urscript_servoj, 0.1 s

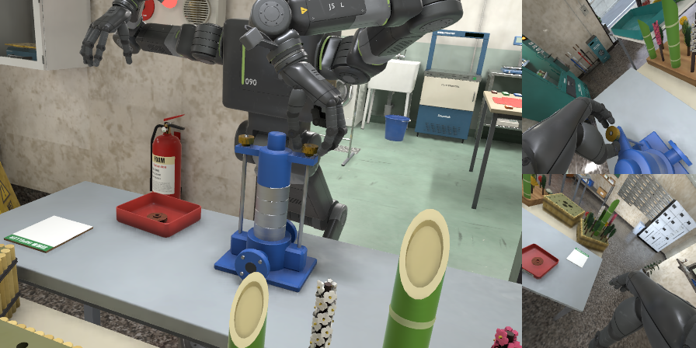R joints 113 96 -70 140 -86 91 -136, 292 -340 323, 0 0 -100, 100 0 0, 96, tips 15 -12 123, 21 106 124, 4 106 125, -13 107 122, -28 104 102. L joints 127 41 -122 101 92 -108 144, 456 308 256, 0 0 -100, 7 -100 0, 31, tips 15 -23 124, 24 -70 125, 6 -70 125, -10 -40 66, -21 -39 59. Torso joints 275. Base. Camera 1184 612 455, -83 -45 -31, -50 86 7
servoj([1.9786, 1.6816, -1.2151, 2.4481, -1.5010, 1.5879, -2.3696]) # right
rq_move(0) # right
set_thumb([0.015, -0.012, 0.123]) # right
set_index([0.021, 0.106, 0.124]) # right
set_middle([0.004, 0.106, 0.125]) # right
set_ring([-0.013, 0.107, 0.122]) # right
set_little([-0.028, 0.104, 0.102]) # right
servoj([2.2085, 0.7124, -2.1232, 1.7707, 1.6076, -1.8879, 2.5151]) # left
rq_move(172) # left
set_thumb([0.015, -0.023, 0.124]) # left
set_index([0.024, -0.070, 0.125]) # left
set_middle([0.006, -0.070, 0.125]) # left
set_ring([-0.010, -0.040, 0.066]) # left
set_little([-0.021, -0.039, 0.059]) # left
set_torso([0.275])
set_base([0.000, 0.000, 0.0000])

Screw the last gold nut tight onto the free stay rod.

servoj([1.9807, 1.6802, -1.2127, 2.4465, -1.4978, 1.5905, -2.3694]) # right
servoj([2.2058, 0.6012, -2.2211, 1.5467, 1.8841, -1.9367, 2.8454]) # left
set_index([0.023, -0.070, 0.125]) # left
set_middle([0.006, -0.070, 0.126]) # left
set_little([-0.021, -0.039, 0.060]) # left
set_base([0.000, 0.000, 0.0002])
